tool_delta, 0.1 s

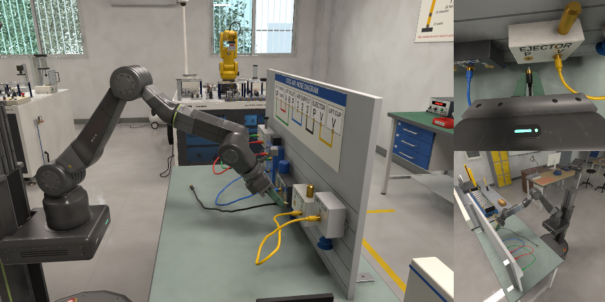R 160 448 887, 64 77 7, 10 0 -99, 12. Base. Camera 570, 0 31 95, 100 0 0

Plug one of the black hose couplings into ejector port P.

R509501505500500500488 B500500500
